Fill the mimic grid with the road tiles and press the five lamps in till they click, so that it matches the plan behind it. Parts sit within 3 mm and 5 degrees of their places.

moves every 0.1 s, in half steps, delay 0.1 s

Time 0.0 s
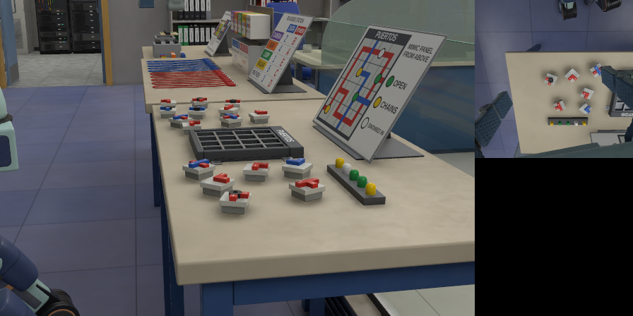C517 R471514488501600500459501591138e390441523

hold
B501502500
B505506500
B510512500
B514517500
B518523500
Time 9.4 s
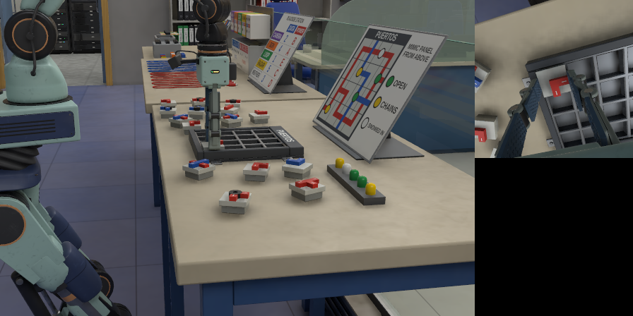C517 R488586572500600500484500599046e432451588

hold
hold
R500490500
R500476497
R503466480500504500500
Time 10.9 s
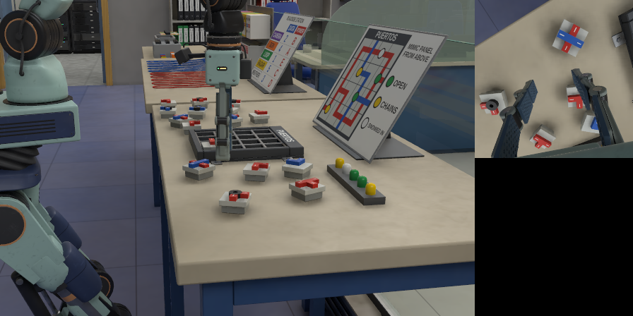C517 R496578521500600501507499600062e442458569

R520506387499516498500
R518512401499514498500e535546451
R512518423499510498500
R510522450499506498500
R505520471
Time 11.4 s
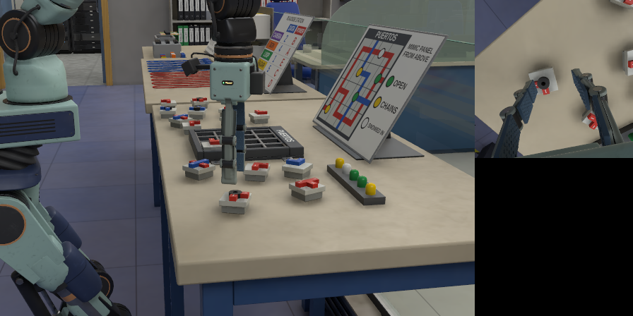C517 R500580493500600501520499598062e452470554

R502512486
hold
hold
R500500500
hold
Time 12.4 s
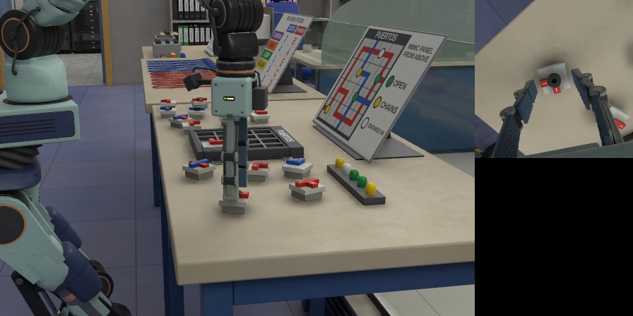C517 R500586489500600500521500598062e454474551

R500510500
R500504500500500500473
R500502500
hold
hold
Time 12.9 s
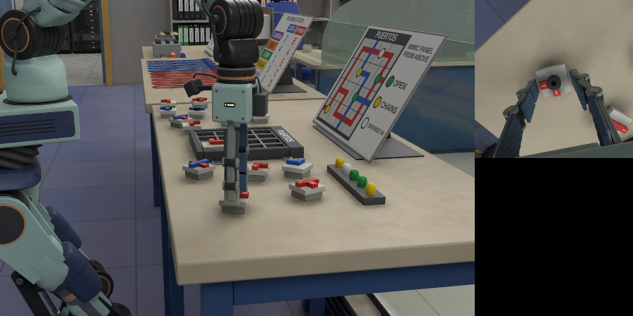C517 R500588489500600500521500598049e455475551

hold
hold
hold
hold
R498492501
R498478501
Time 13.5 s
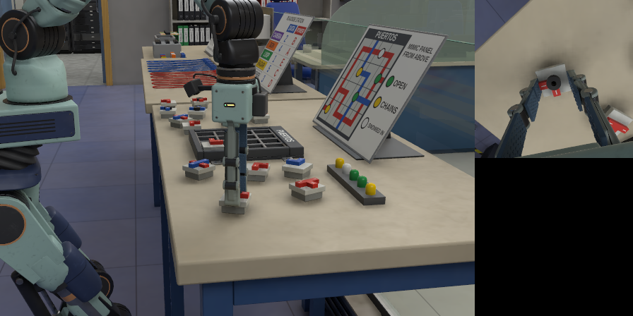C517 R500588489500600500521500598046e454475551

R498458511500490500500
R497436530500474500500
R492438559500460500500
R483462590501450502500
R481484610501446502500
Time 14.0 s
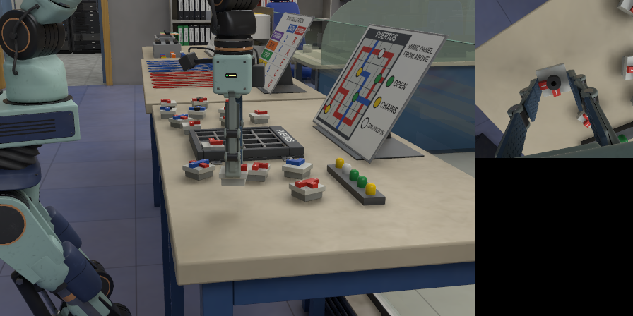C517 R499576496501600499503501600046e448466556

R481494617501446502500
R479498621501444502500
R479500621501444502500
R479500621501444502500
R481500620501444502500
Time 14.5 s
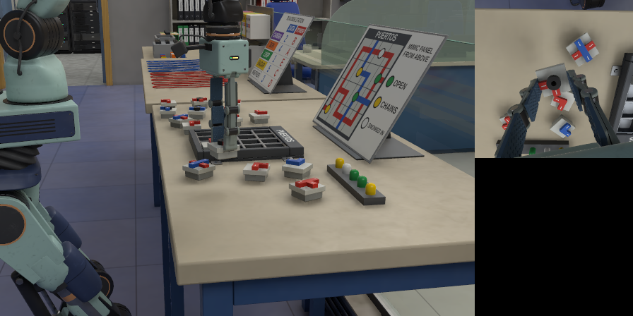C517 R494574528500600499452501588046e436453570

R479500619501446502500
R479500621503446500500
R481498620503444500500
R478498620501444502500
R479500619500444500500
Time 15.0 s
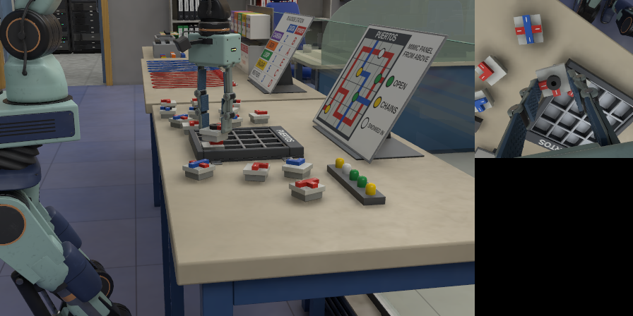C517 R490574561500600499414500551046e425447579

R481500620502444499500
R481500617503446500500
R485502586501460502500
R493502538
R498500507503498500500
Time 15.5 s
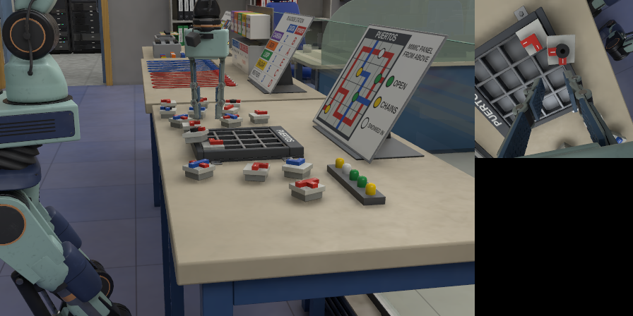C517 R485574592500600499400500505035e420445585

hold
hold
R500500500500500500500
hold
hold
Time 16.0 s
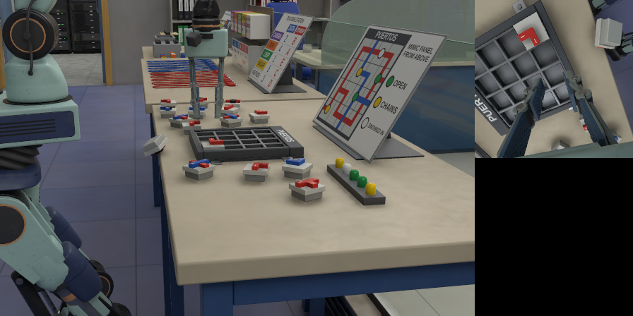C517 R485574593500600500400500504035e420445585

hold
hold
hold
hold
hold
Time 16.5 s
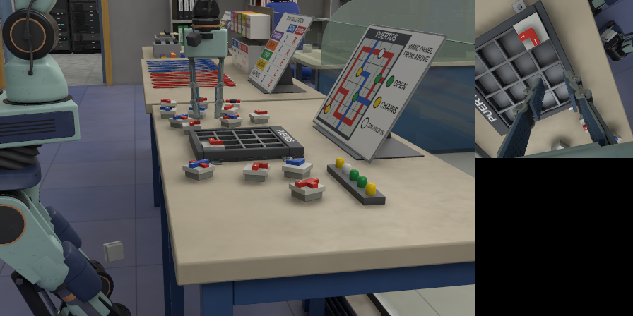C517 R485574593500600500400500504035e420445585

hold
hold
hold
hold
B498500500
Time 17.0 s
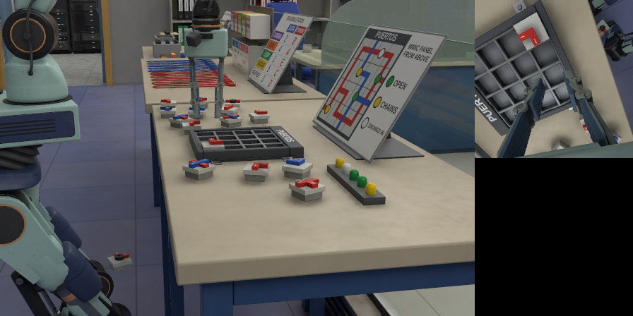C517 R485574593500600500400500504035e420445585

B492500500
B485500500
B485500500
hold
hold
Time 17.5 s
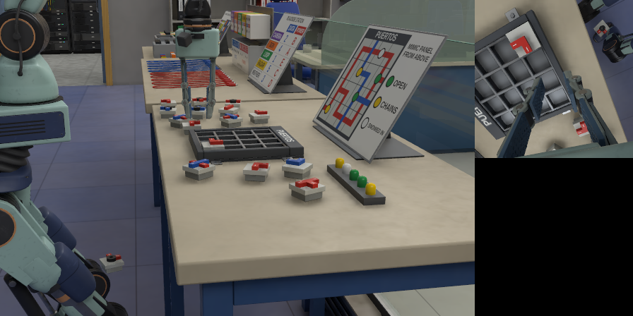C517 R479574591500600500400500504035e415445583

hold
hold
hold
hold
B497500500
B486500500
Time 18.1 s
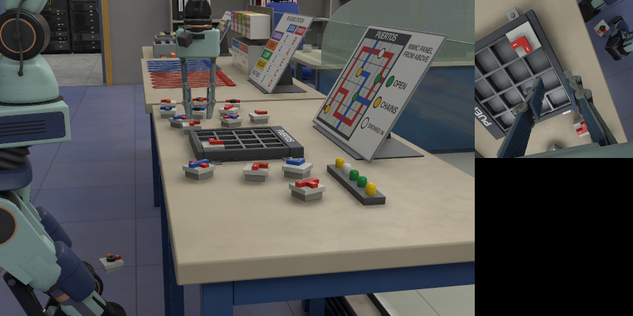C517 R480574591500600500400500504035e415445583

B471500500
B461500500
B460500500
B469500500
B485500500
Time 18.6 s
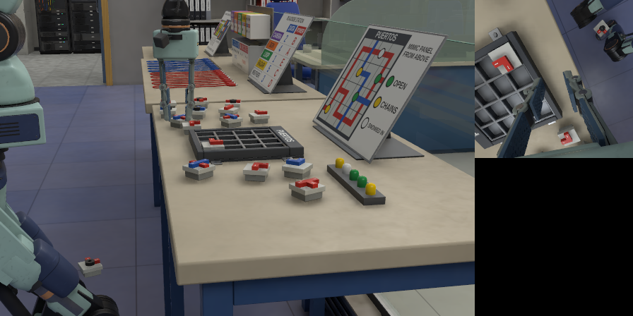C517 R466574585500600500400500504035e401445577

hold
hold
hold
hold
hold
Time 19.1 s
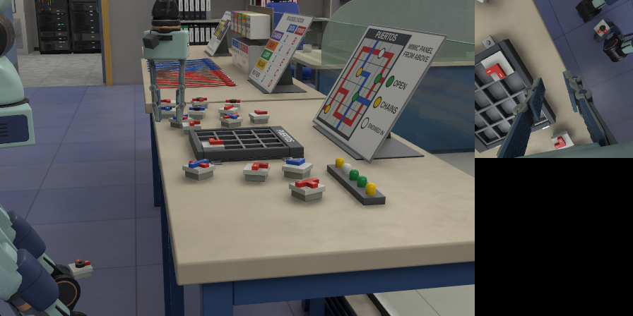C517 R463574583500600500400500504035e398445576

R478510497500506500528
R455520494498514501500
R442526494498530504500
R437530493496546505500
R430532490493562508500
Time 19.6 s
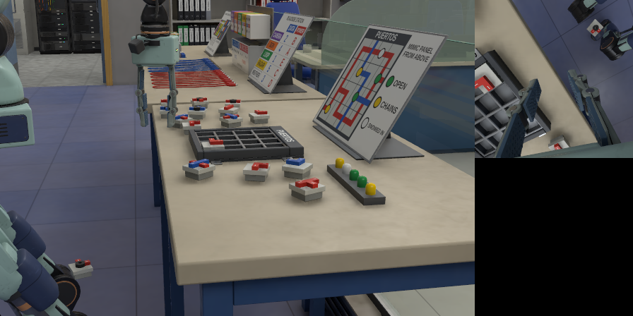C517 R455578582499600499401499516055e395444576

R424536490489574508500
R426546491487580510500
R428558492484578509500
R443572491486562508500
R457582493491542504500
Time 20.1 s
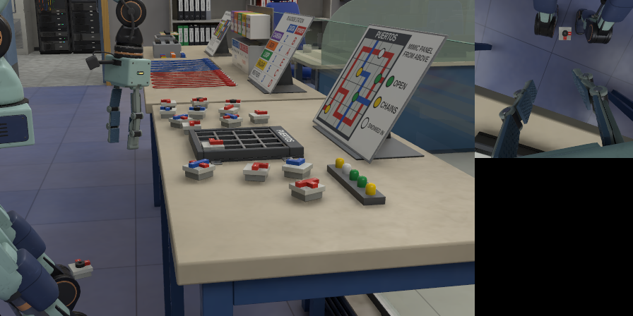C517 R435590580489599493434498575063e398445580

R469592496495524504500
R479594499
R482592496
R478592497
R475588497502500496500
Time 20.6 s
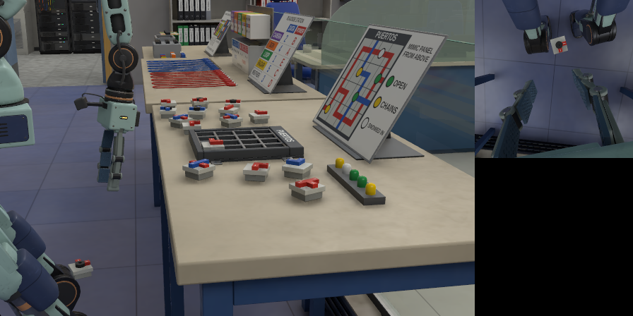C517 R427615579484598491451500587063e422460588

R470582497
R464574495502500496500
R464570495504500495500
R464564495
R466558495
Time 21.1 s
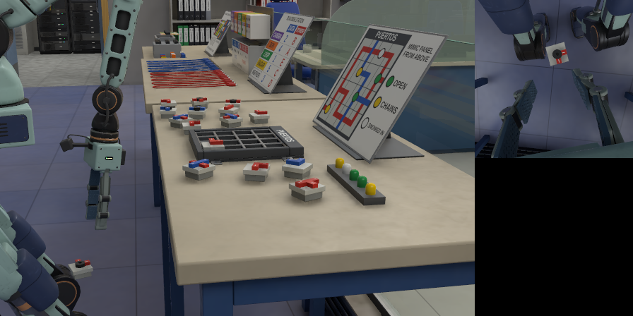C517 R418638578487599493451500587063e442482589

R472554496502500499500
R478550497
R485542496
R490538497
R494530499
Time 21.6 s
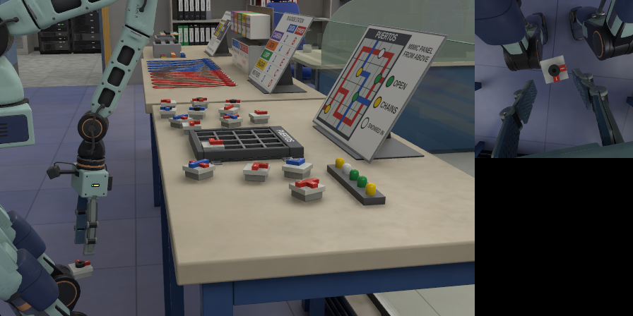C517 R411652577488599493450500587063e452502589

R496520498
R499510498
hold
R500500500
hold
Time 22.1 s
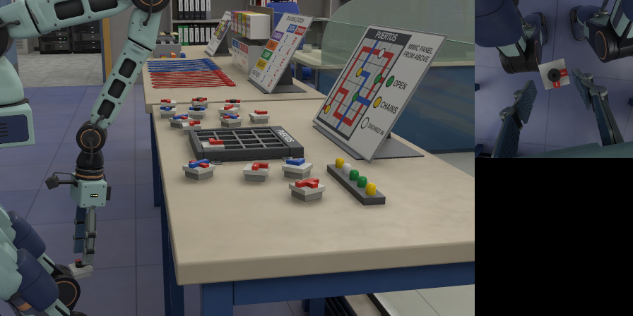C517 R410657576488599493451500587063e453508589

R500502500
R494508499500500497500
R490516497
R490520497
R497520500
R497516500
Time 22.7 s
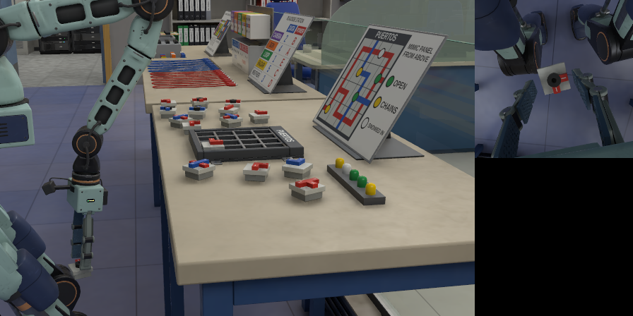C517 R408661576489599494451500587063e454512589

R500512500
R500508500
hold
hold
R500500500500498500472
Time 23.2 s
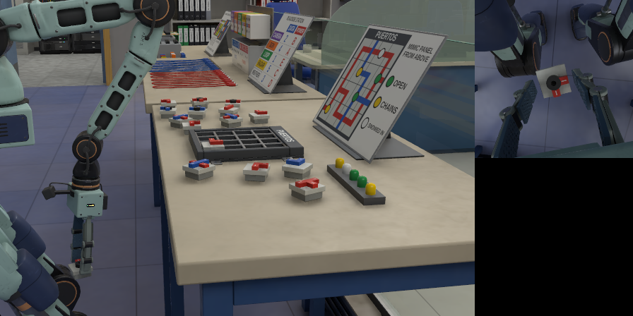C517 R408663576489599494450500587063e455516589

hold
R500500500500500500500
hold
hold
hold
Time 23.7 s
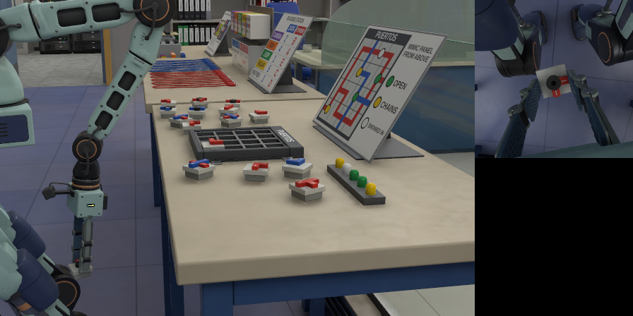C517 R408663576489599494450500587046e455516589

hold
hold
R501492502
R503482500
R504468502
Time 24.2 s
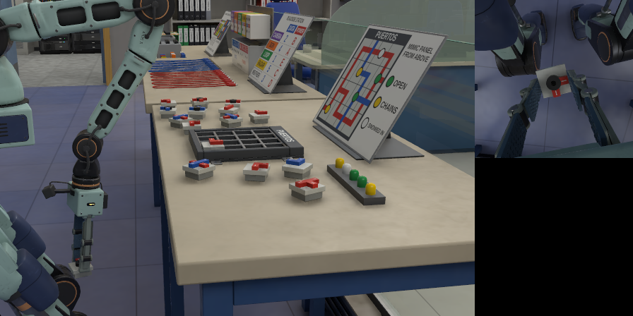C517 R409662576489599494450500587046e455515590

R508454504
R516440505498500501500
R525432503498500504500
R536422505498500504500
R543416507498500504500
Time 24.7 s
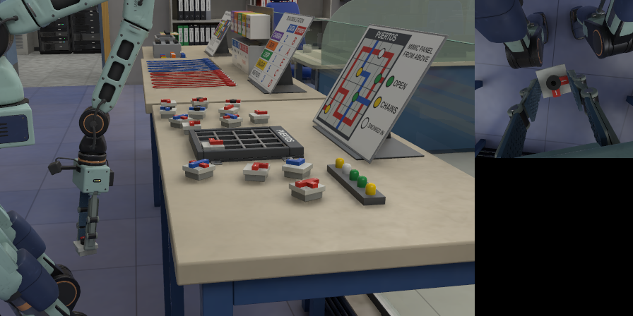C517 R413647577488599493450500587046e450497590

R544414509498500504500
R543414507498500504500
R539410508497500502500
R533408507497500502500
R525406503
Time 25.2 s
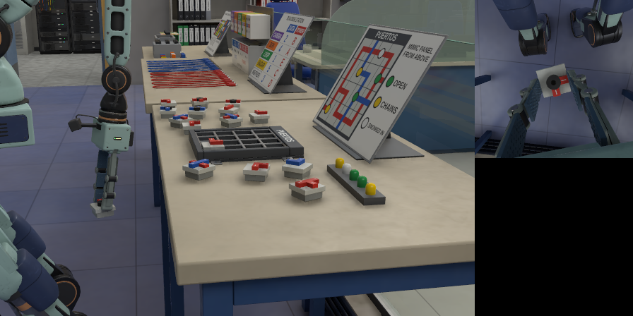C517 R424622579485599491450500587045e431468590

R520406503
R515404504
R514404502500500500500
R517402502502502499500
R520406507500504497500
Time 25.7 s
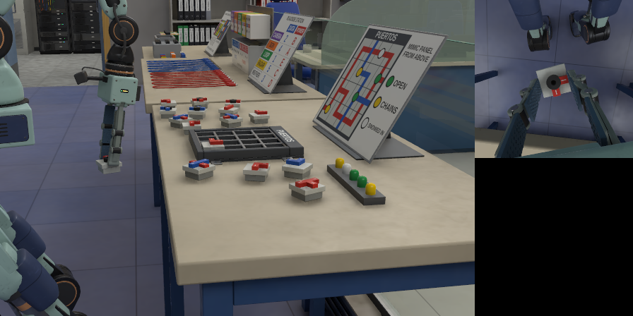C517 R429595580486599492450500587045e404448584

R532412513500508497500
R547420522500512497500
R564438532502516499500
R579458541502520499500
R586478547502522499500
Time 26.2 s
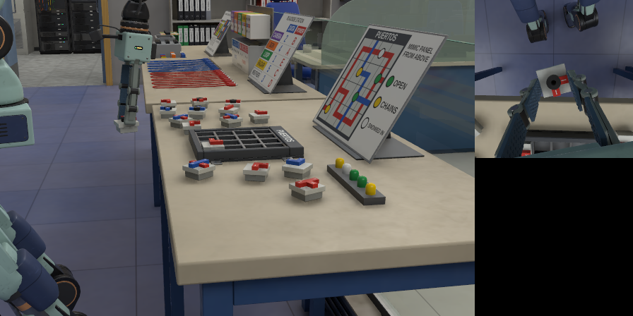C517 R441574586488599495460500592045e388442578

R590492549500522497500
R590500549500522497500e561528541
R587502549502520499500
R582502546502516499500
R576504540500510497500
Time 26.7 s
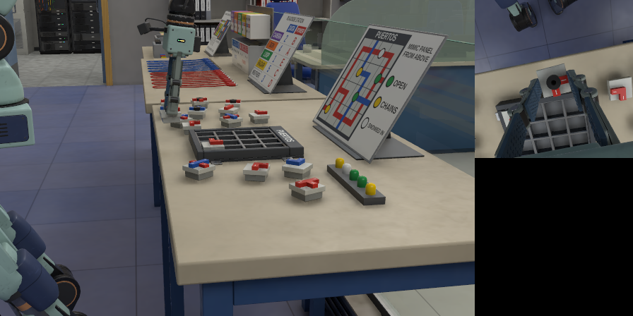C517 R465572599487599497479500598045e404449588

R565510536500506497500
R554514532
R543518523
R530520517
R521516511
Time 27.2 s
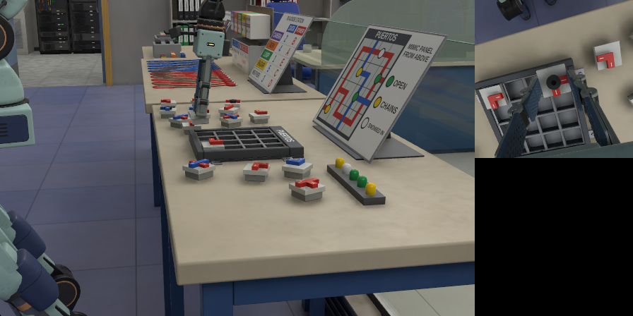C517 R481575607487599497483500599045e416457594

R513510508
hold
hold
hold
R500500500
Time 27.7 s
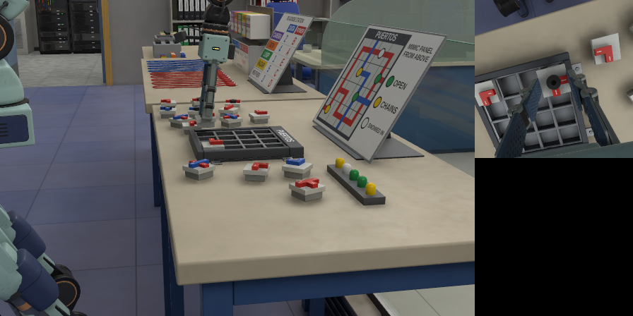C517 R483577608488599498483500599045e419460595

hold
R500506500500502503500
R500512497
R500518497
R499520498
R499520498
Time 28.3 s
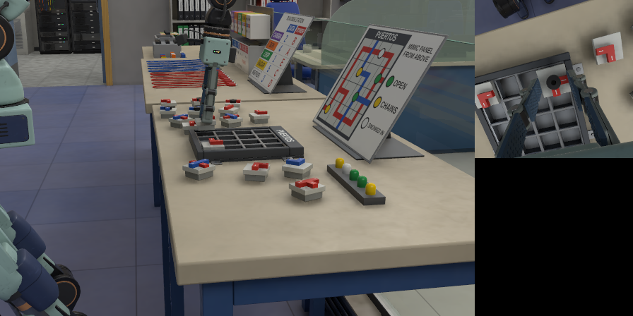C517 R483580608487599498484500599045e421461596

R500520500
R500516500
R500512500
R500508500
R500506500
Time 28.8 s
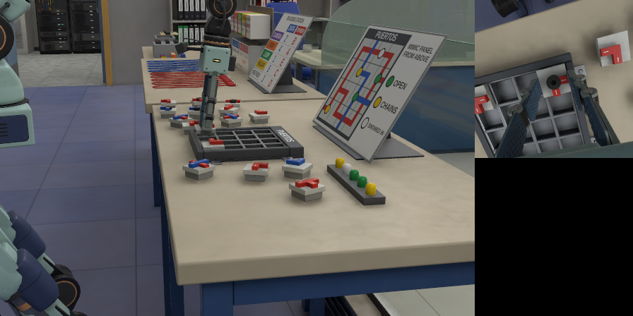C517 R483584608487599498484500599045e423463596

hold
hold
R500500500
hold
R500500500500500500510
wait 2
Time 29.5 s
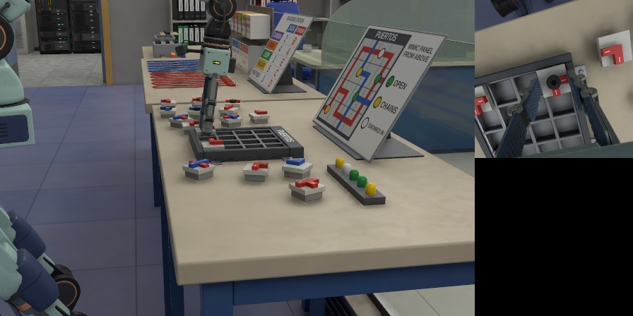C517 R483585608487599498484500599047e423463597

hold
R500498500
R500486500
R498474507
R490468530500498500500
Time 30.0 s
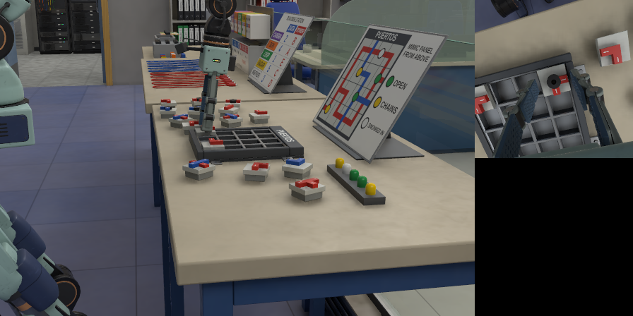C517 R483583608487599498484500599056e423463596

R480470560500496500506
R471482587500496497500
R466494604501496494500
R463500611502494496500
R463500611502494496500
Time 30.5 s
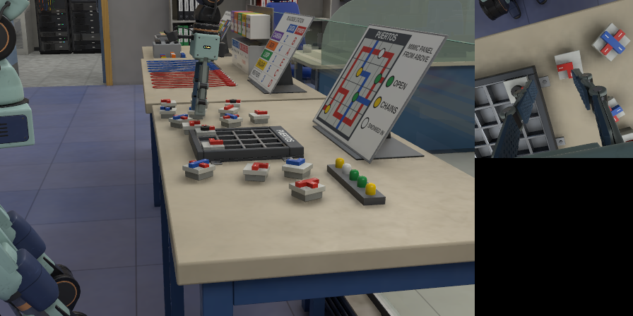C517 R477578629490599498480500598062e416460602

R462500612502494496500
R462500612502494496500
R464502608502494496500
R463500611502494496500
R463500613502494496500
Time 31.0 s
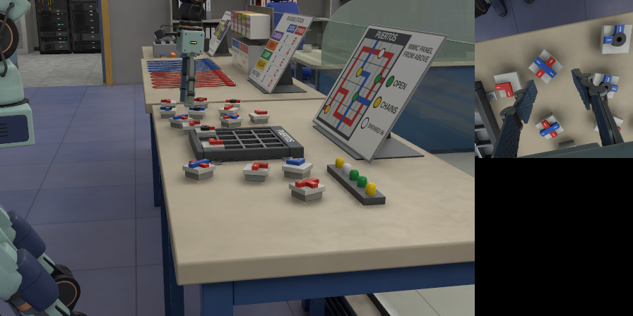C517 R467578660493600498475500597062e411463614

R463500611502494496500
R463500611504494495500
R465500609504496495500
R466502601502496496500
R470504596502496496500
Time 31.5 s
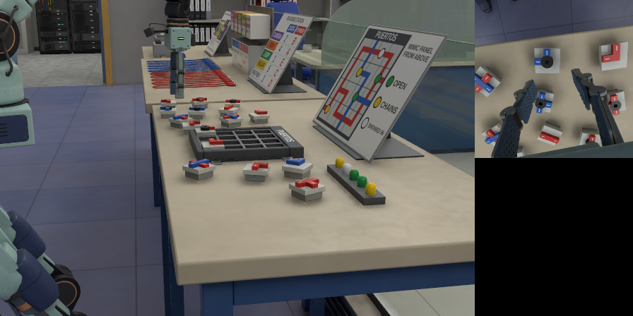C517 R457578691497600499470500595062e407472628

R475504579502496496500
R480506560
R486510538502498499500
R493512520
R497506510
